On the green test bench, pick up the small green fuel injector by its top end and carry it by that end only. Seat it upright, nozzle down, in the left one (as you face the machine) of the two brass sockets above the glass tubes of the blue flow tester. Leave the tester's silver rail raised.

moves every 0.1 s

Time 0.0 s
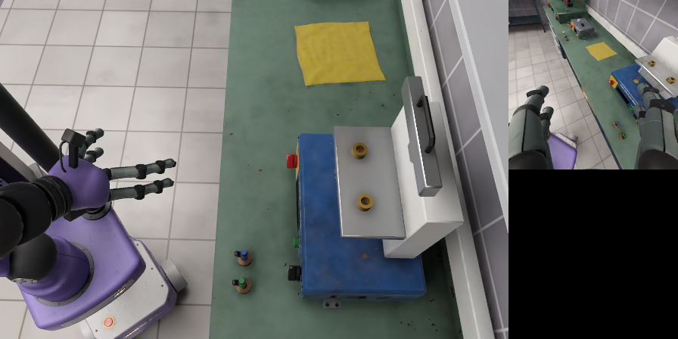C564 R446656329541560569589489456126t518426647i518574647m482574647r482426647e341640299

hold
R501502499t500506500i500494500m500494500r500506500
R503505498t500512500i500489500m500489500r500511500
R507511495t500511500i500489500m500489500r500511500
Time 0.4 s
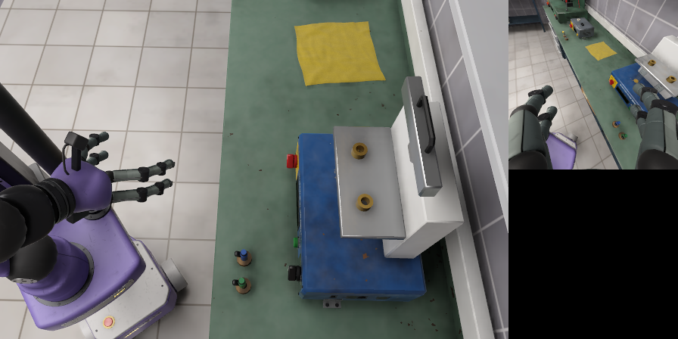C564 R447658329541560569589489456114t518435647i518565647m482565647r482435647e342640299

R511519492t500509499i500489499m500489499r500511499
R515527488t500506500i500489500m500489500r500511500
R518534485t500505500i500489500m500489500r500511500
R518538484500501500500t500506500i500488500m500488500r500512500
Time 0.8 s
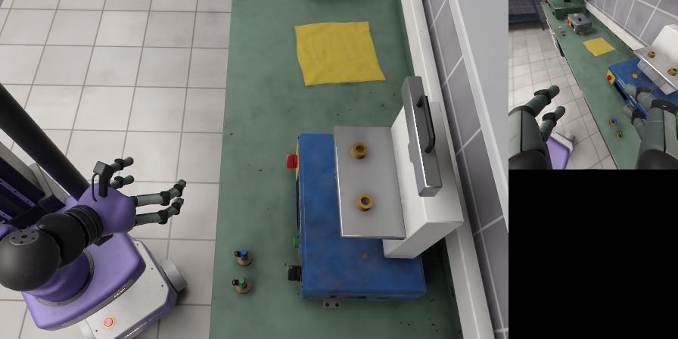C564 R455671323541559569589489456093t518443647i518552647m482552647r482448647e347638299

R518541483500502500500t500507500i500489500m500489500r500511500
R517542483501505500500t500508500i500489500m500489500r500511500
R517541482502509500500t500508500i500488500m500488500r500512500
R516541482502511500500t500508500i500488500m500488500r500512500
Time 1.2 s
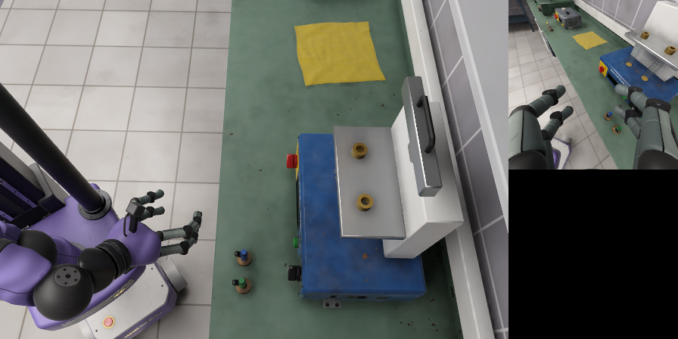C564 R463689315548558566585491448070t518453647i518539647m482539647r482461647e355636299

R517541482503512501500t500509500i500488500m500488500r500512500
R517541481503512502500t500509500i500488500m500488500r500512500
R517541481502511502500t500511500i500495500m500495500r500505500
R517541481502511503500t500512500i500495500m500495500r500505500
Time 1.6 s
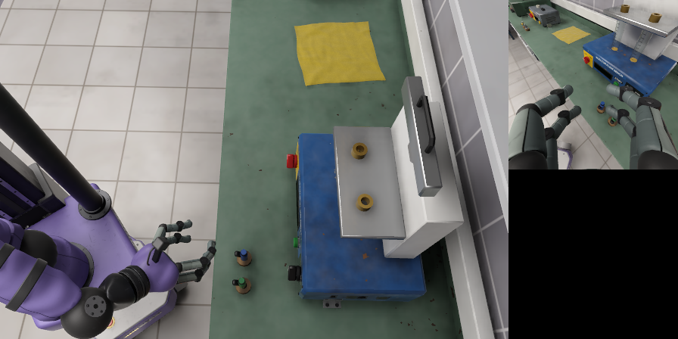C564 R470706308556556561576495435048t518463647i518528647m482528647r482472647e366634299

R518541482501512503500t500512500
R519541483500513503500t500503499i500491498m500491498r500509498
R519541483500514503500t500512496i500478493m500478493r500522493
R518540486500515502500t500503499i500496499m500496499r500504499
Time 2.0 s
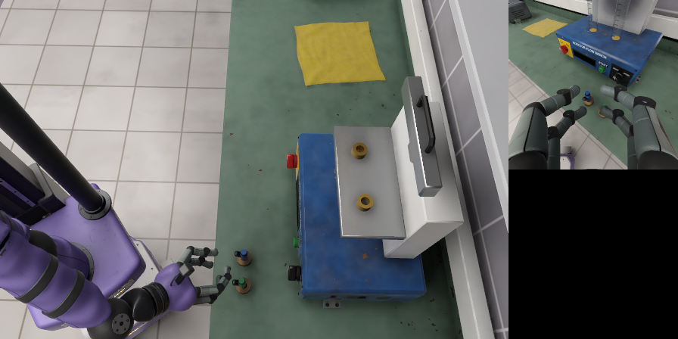C564 R480727299565559548560500420021t518477645i518514644m482514644r482486643e384634300

R517537489500515501500t500501501i500507502m500507502r500493502
R515533493500512501500
R513528497499507501500e534508505
R509520500499503500500
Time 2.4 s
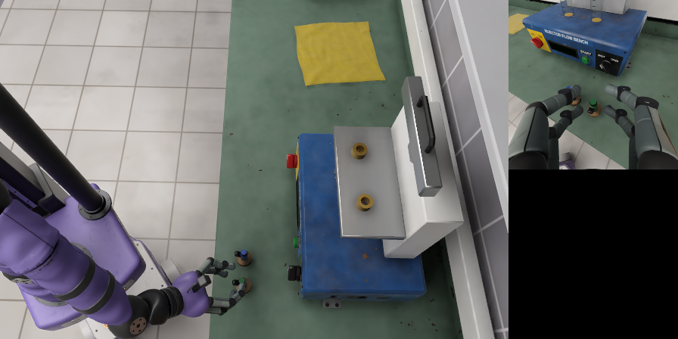C564 R486740296571560538547500412033t518475647i518524647m482524647r482476647e399637301

R505513502i500501500m500501500r500499500
R502507500
R501502500
hold
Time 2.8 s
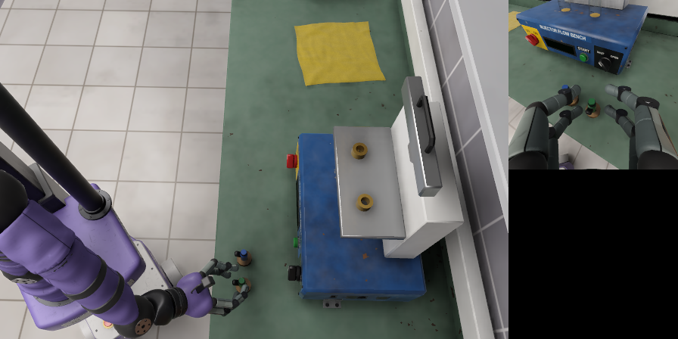C564 R487744296571560537547500412034t518475647i518525647m482525647r482475647e405638302

hold
hold
hold
hold
R500499502
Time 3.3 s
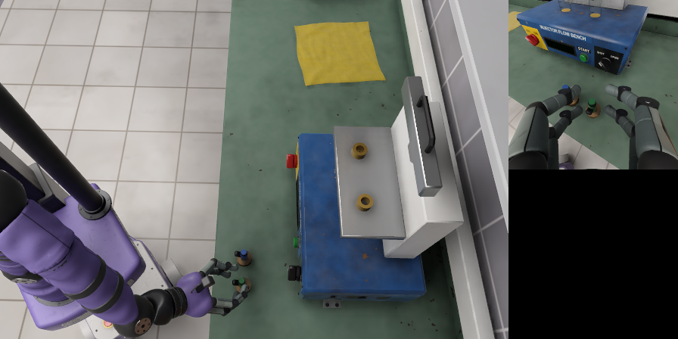C564 R487744296571560537547500412034t518475647i518525647m482525647r482475647e405638302

hold
hold
hold
R501501500t500503500i500496500m500496500r500504500
R502503501t500503499i500495499m500495499r500505499
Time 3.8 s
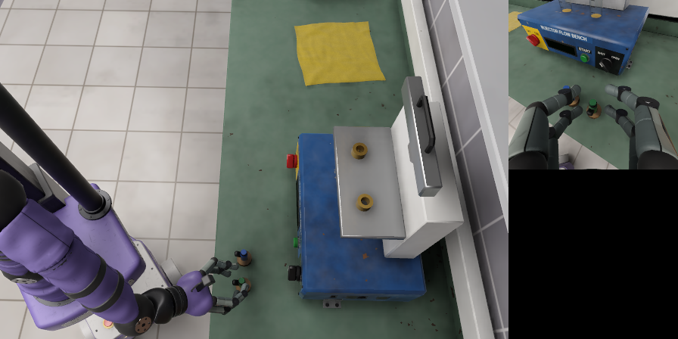C564 R487744296571560537547500412033t518475647i518525647m482525647r482475647e405638302

R503506502t500507498i500489497m500489497r500511497
R504508504t500501500i500498500m500498500r500502500
R507510505t500505499i500493498m500493498r500507498
R508512505t500499501i500504501m500504501r500496501
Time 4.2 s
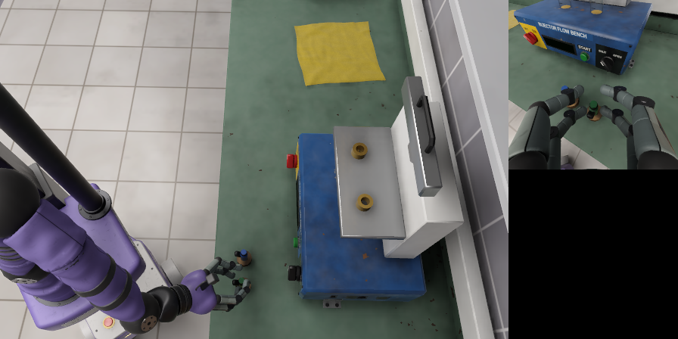C564 R489747298571560538547500412022t518480646i518518646m482518646r482482646e410640303

R507511504t500499501i500504501m500504501r500496501
R505509503t500500501i500501501m500501501r500499501
R504506502t500504501i500497501m500497501r500503501
R503503501
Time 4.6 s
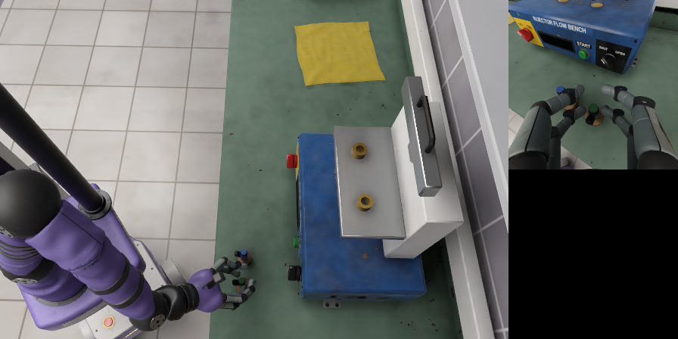C564 R492751299571560537547500412022t518481647i518519646m482519646r482481646e415642303

R501501501t500505500i500496500m500496500r500504500
Rt500506500i500495500m500495500r500505500
Rt500506500i500495500m500495500r500505500
Rt500505500i500495500m500495500r500505500
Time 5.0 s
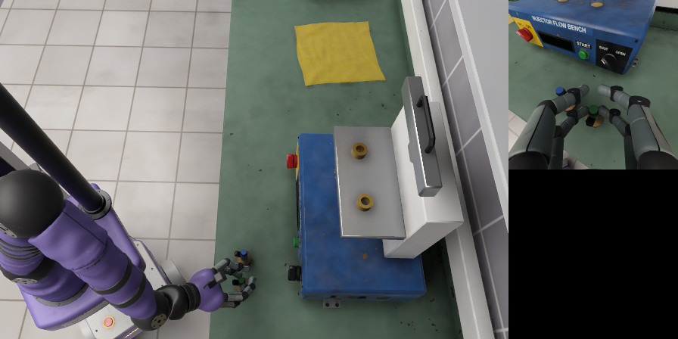C564 R492752300571560537547500412009t518488647i518513647m482514647r482486647e416643304

Rt500506500i500495500m500500499r500501500
Rt500506500i500495500m500500499r500500499
Rt500505500i500495500
Ri500495500
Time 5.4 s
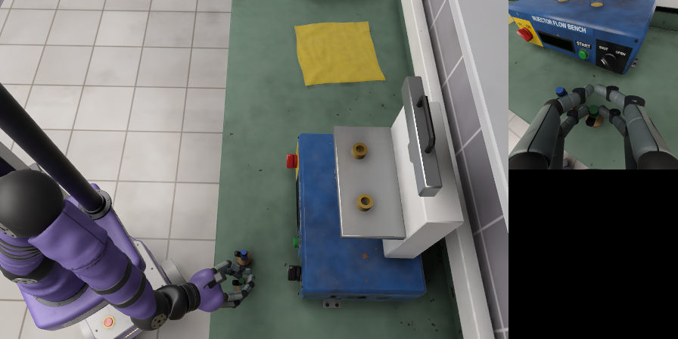C564 R492752300571560537547500412000t518494647i518509647m482515646r482486647e416643304

Rt500503498i500495498m500495498r500506498
hold
R500500499i500496497
Rm500495499
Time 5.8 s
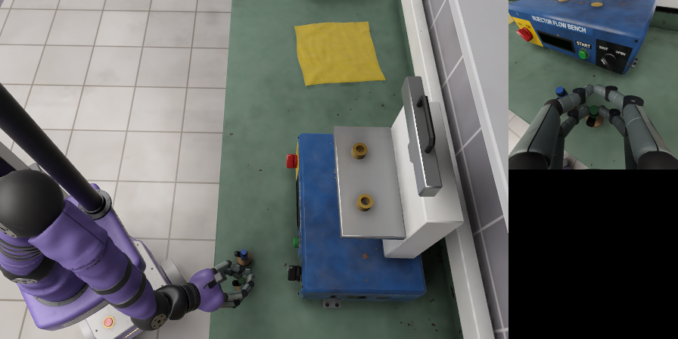C564 R492752299571560538547500412000t518495646i518507646m482514646r482488646e416643304

R499500499
Rt500503499
R500500500
hold
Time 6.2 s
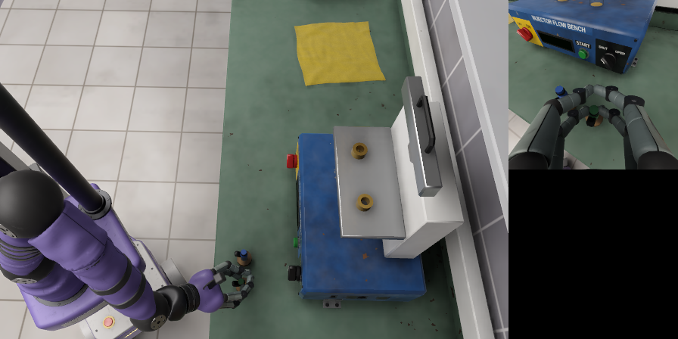C564 R492752299571560537547500412000t518495646i518508646m482514646r482487646e416643303

R500498500
R500493500
R500483501
R501473502
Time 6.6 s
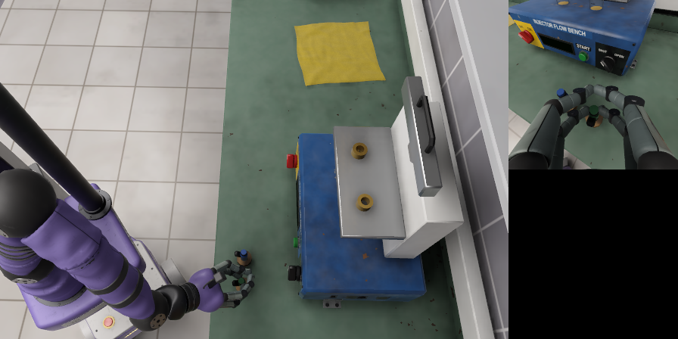C564 R492748299571560537547500412000t518495646i518508646m482514647r482487646e412641303

R502464504
R505456507500501500500
R507451509500502500500
R509450512500502500500i500497498
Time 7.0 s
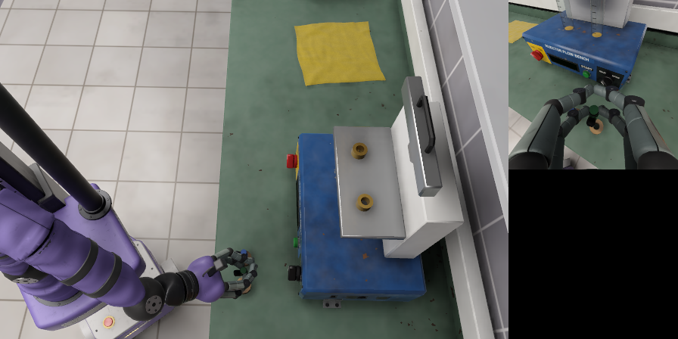C564 R494730302572560536545500411000t518495646i518508646m482514647r482487646e394635303

R512451515500502500500
R515453518500502500500
R517455520501502500500i500496499
R519457522501502500500
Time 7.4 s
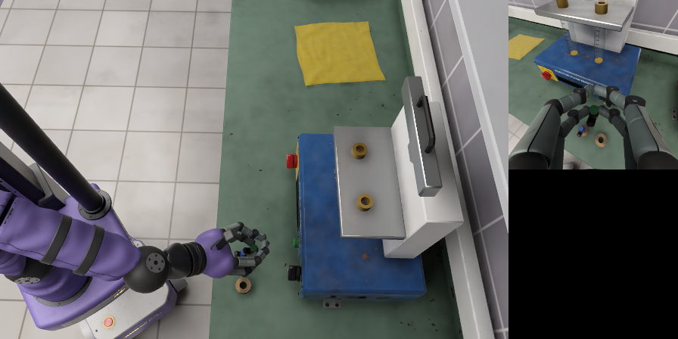C564 R501709310573560534543500410000t518495646i518508646m482514647r482487646e382634302

R521459524500503500500
R523461526500503500500
R525463527501503500500
R527466527501503500500
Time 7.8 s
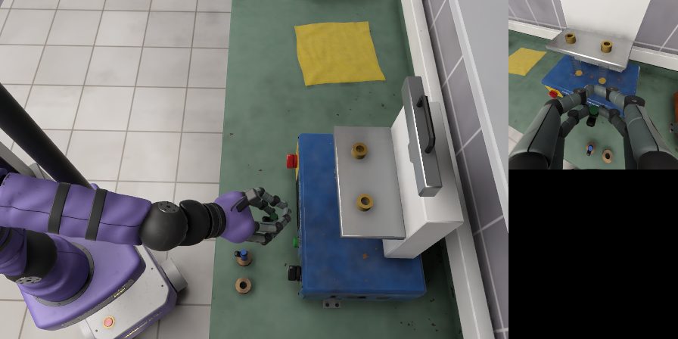C564 R511691321574560531539500408000t518495646i518508646m482514647r482487646e384634304

R529468529
R530471530500502499500
R532474531500503499500
R534476531e532509520
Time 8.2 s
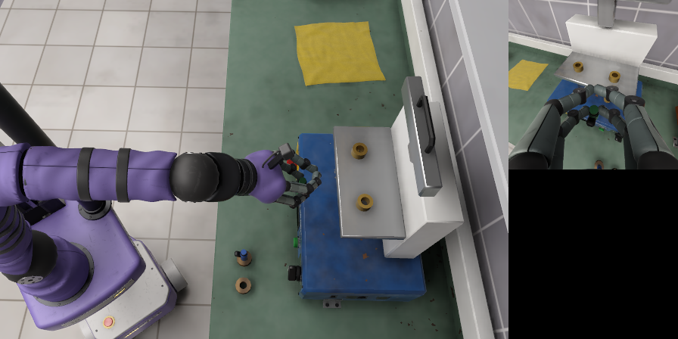C564 R523679333575560529537500407000t518495646i518508646m482514647r482487646e395636309

R536480531501502500500e536512523
R538484532500502500500
R540488530500502499500
R540493528
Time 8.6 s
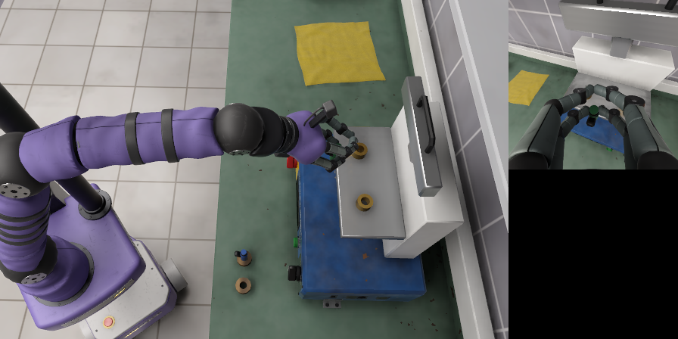C564 R542671349575560527533500406000t518495646i518508646m482514647r482487646e413643320

R536498524
R530503519
R522506513
R513506508t500502498
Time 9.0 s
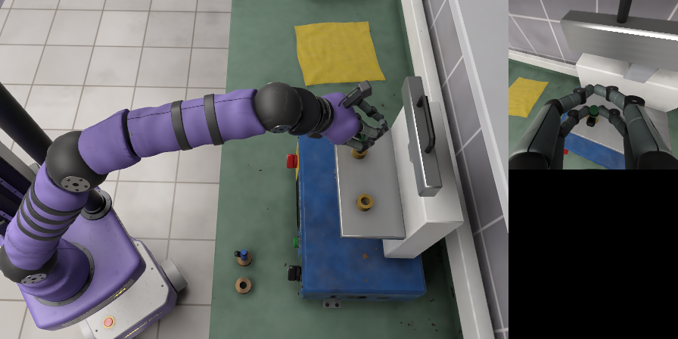C564 R555672358576560526533500406000t518495646i518508646m482514647r482487646e428653326

R506504504
hold
R500500500t500502499
hold
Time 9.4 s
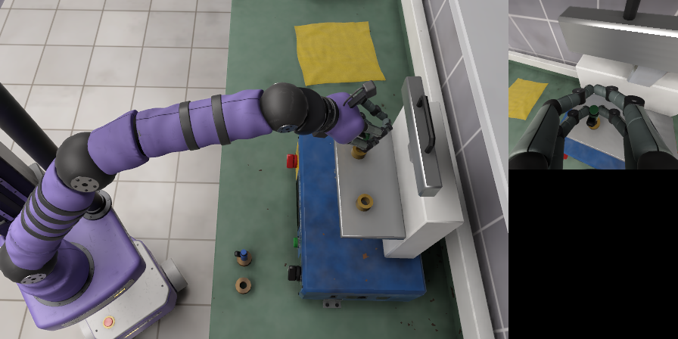C564 R557673359576559527533500406000t518495646i518508646m482514647r482487646e429654327

hold
R500501500500500501500
R499502500499500502500
R499502501499500503500
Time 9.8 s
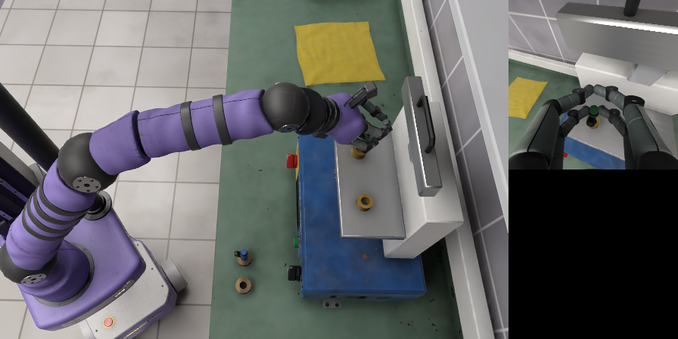C564 R557674358575561526533500406000t518494646i518508646m482514647r482487646e430655327

R498502501
R498504502500500501500
R498506501
R501509499
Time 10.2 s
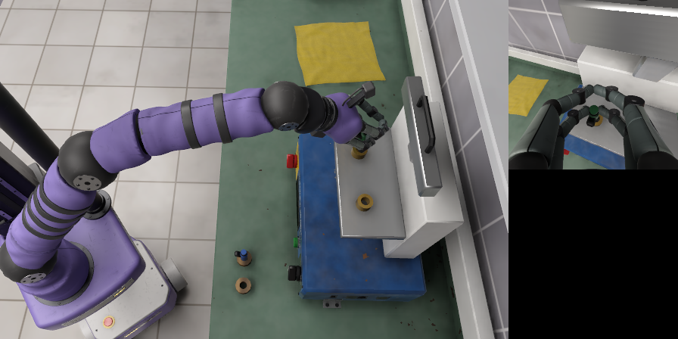C564 R556676359574562526533500406000t518494646i518508646m482514647r482487646e430655327

R501509498
R501511499
R502512500
R501515501
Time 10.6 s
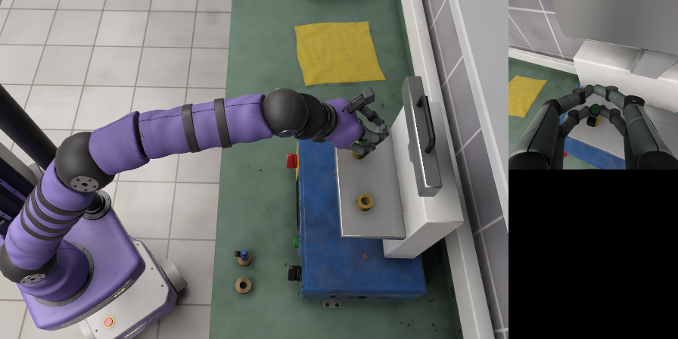C564 R557678358575561526533500406000t518494646i518508646m482515647r482489645e430654327

R501519502
R502520504
R500520509
R500519510
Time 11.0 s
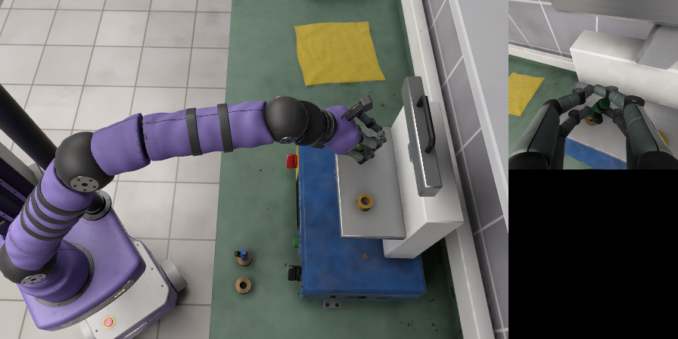C564 R557684359574562526533500406000t518494646i518508646m482520648r482489645e429654327

R501512504
Rr500504499
Rm500491497
R500501501
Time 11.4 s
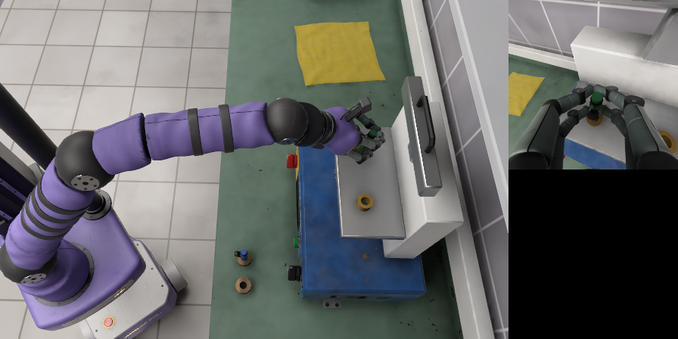C564 R557686359574562526533500406000t518494646i518508646m482518648r482487646e429654327

R499498500
R498494500
R498491500
R499490499t500503499
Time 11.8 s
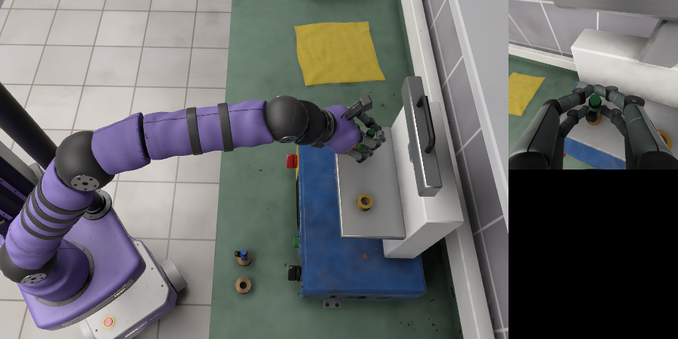C564 R557683359574562526533500406000t518494646i518508646m482517647r482486647e429654327

R498492500
hold
R500499501
hold
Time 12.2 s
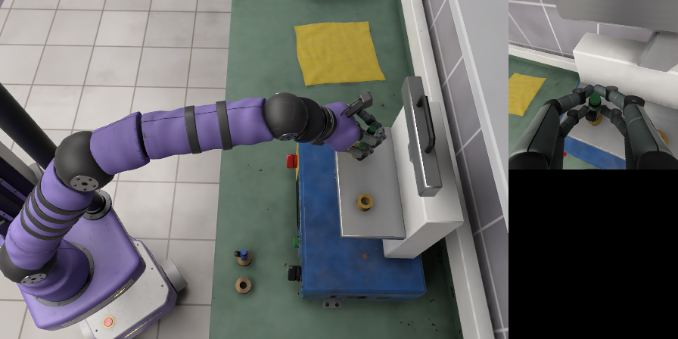C564 R556682359574562526533500406000t518495646i518508646m482517647r482486647e429654327

hold
hold
hold
R500500498
hold
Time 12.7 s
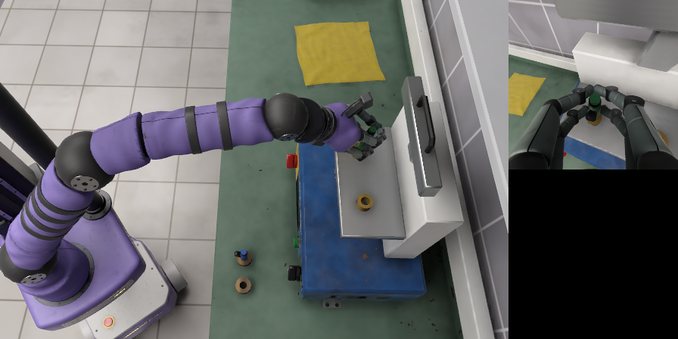C564 R557682359574562526533500406000t518495646i518508646m482517647r482486647e429654327

hold
hold
R498500500500500497500
R497501500500500494500
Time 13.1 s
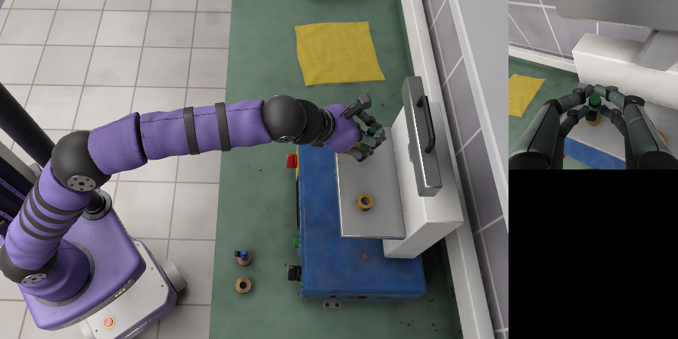C564 R556682359576560526533499406000t518495646i518508646m482517647r482486647e428653327

R496502500500500493500
R497503500500500494500
R498504500500500496500t500502499
R499505500
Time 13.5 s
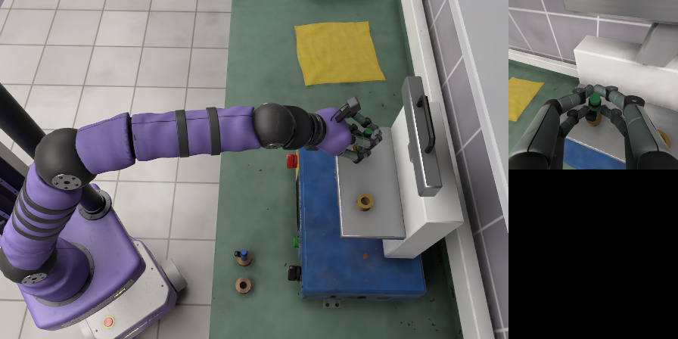C564 R555684359580554526533497406000t518495646i518508646m482517647r482486647e424650326

R500506500
R500507499
R499507500
R500507500
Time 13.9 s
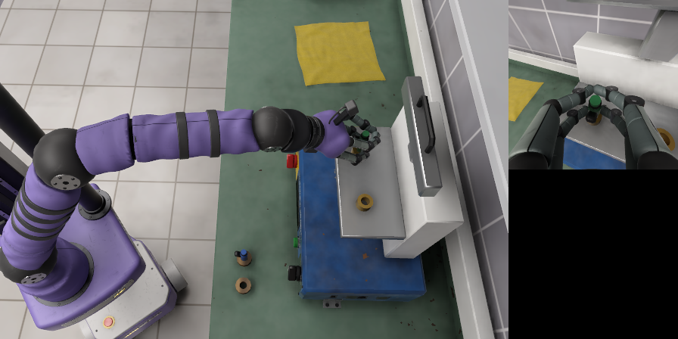C564 R555686359580553526533497406000t518494646i518508646m482516647r482486647e423650325

R500507500
hold
hold
R501503500
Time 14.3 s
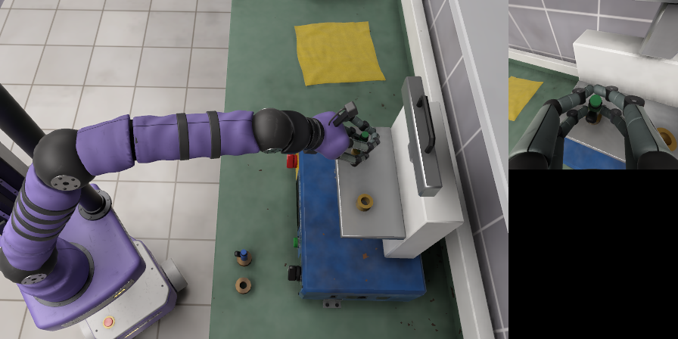C564 R555687359580553526533497406000t518494646i518508646m482516647r482486647e423650325

hold
R500502501
R500502499
R501502499
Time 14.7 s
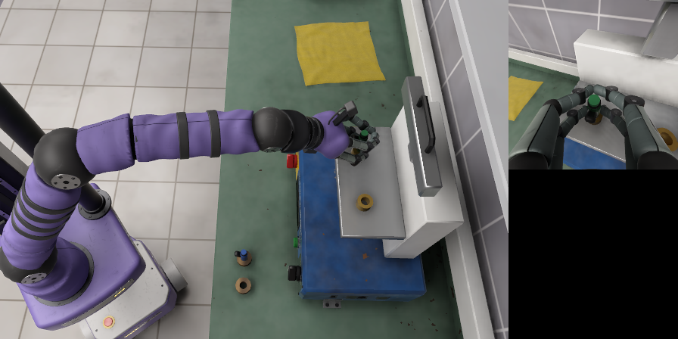C564 R555687359580554526533497406000t518494646i518508646m482516647r482486647e423650326

R502502499
R502502499
R502502499
hold
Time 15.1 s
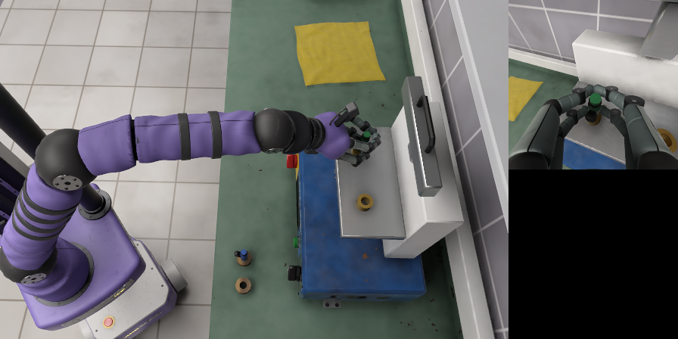C564 R556687358580554526533497406000t518494646i518508646m482516647r482485647e424650325

R501502500t500503499
R501502501
hold
hold
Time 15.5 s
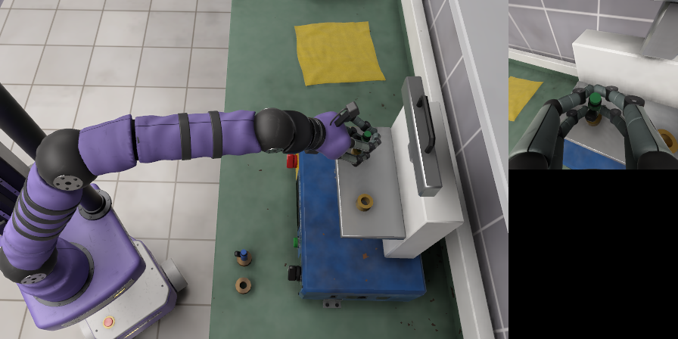C564 R556687359580554526533497406000t518495646i518508646m482516647r482485647e424650326

R500501500
Rt500502499
R500500500t500498500i500501500m500496499r500504499
Rt500489500i500509500m500502499r500497499
Rt500484501i500514501m500506500r500493500
Rr500493500
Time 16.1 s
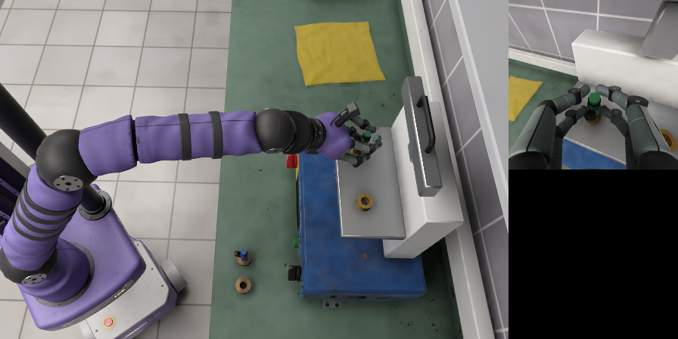C564 R556687358580554526533497406013t518485646i518514646m482517646r482482646e424650326

Rt500493500i500508500m500505500
R500500500m500502500
hold
hold
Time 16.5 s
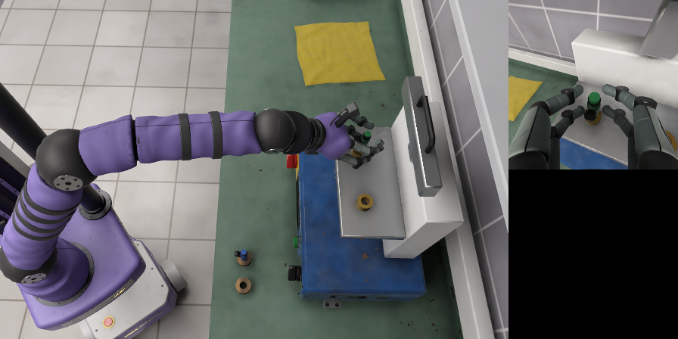C564 R556687358580554526533497406027t518478646i518522646m482522647r482478647e424650325

hold
hold
hold
R500497500
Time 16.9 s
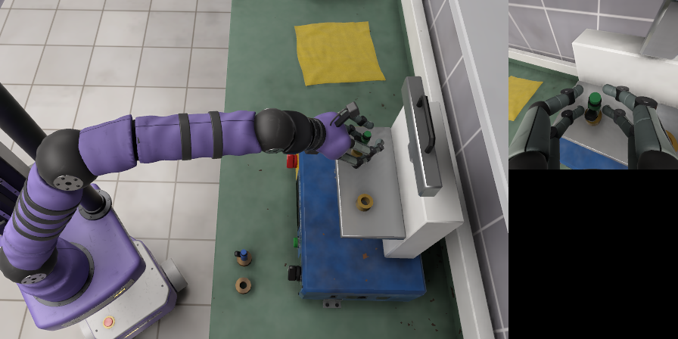C564 R556687359580554526533497406027t518478646i518522646m482522647r482478647e424650325

R500494500
R500490499500500501500
R500485498501499501500
R499481500501499501500
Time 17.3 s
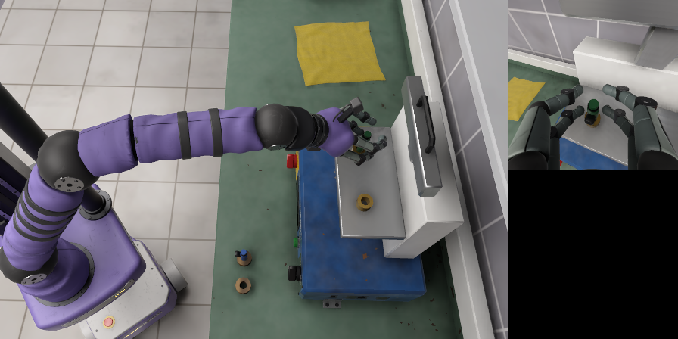C564 R556682359579555528534498406027t518478646i518522646m482522647r482478647e424650325

R499479501501499501500
R500481499501499501500
R501484496501499501500t500502500i500498500m500497500r500503500
R501488497t500502499i500496499m500496499r500505499
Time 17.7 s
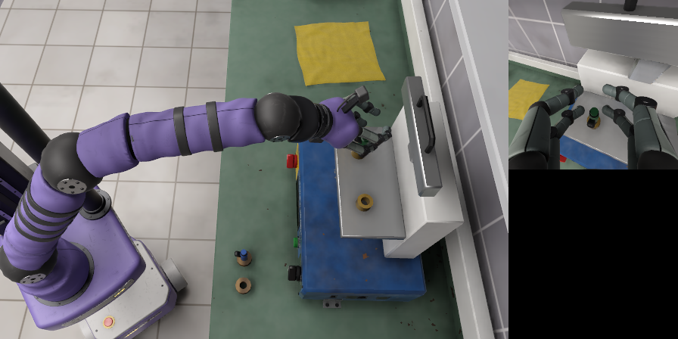C564 R556674358578555529535500406026t518479646i518521646m482521647r482479647e426651324

R501493499t500510497i500486496m500486495r500515495
Rt500502500i500497500m500498500r500502500
R499499501t500506498i500491497m500490497r500509497
Rt500498502i500503502m500503502r500497502
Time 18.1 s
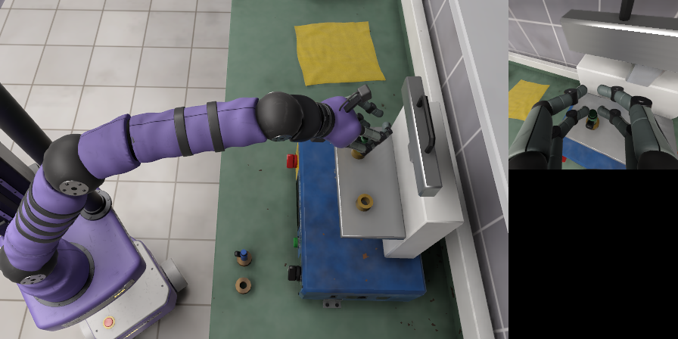C564 R556673358578555530535500407011t518485645i518513644m482512644r482487644e426651324

R499499501t500502502i500499502m500499502r500501502
Rt500501502m500500502r500500502
Rt500504500i500497501m500497501r500503501
Rt500506500i500495500m500495500r500505500
